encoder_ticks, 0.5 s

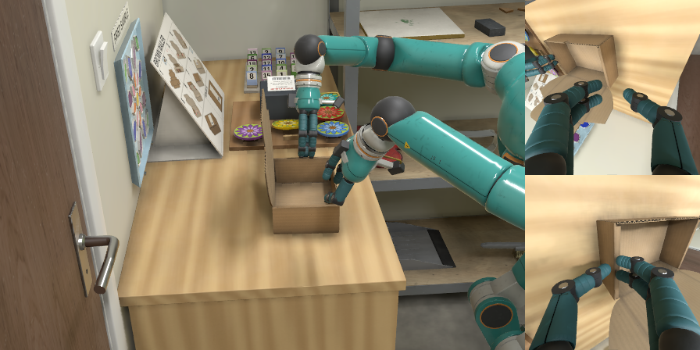R joints 101 64 -47 93 101 -82 -37, 583 -115 75, 8 47 -88, -1 88 48, 6, tips 0 -11 143, 12 13 145, -12 12 145. L joints 105 90 -51 111 108 -65 -49, 556 192 158, 36 -50 -79, 22 87 -45, 29, tips 0 24 145, 12 -22 147, -12 -22 146. Torso joints 314. Base. Camera 679 1305 801, 0 -88 -48, -100 2 -4
3192,2776,1517,3108,3192,1116,1623,6,0,-11,143,12,13,145,-12,12,145,3244,3073,1467,3306,3279,1305,1495,29,0,24,145,12,-22,147,-12,-22,146,314,0,0,2048

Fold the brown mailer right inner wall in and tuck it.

3172,2777,1514,3111,3182,1129,1614,12,0,-15,146,12,14,147,-12,14,147,3245,3071,1466,3303,3278,1304,1495,29,0,24,145,12,-23,147,-12,-22,146,314,0,0,2048
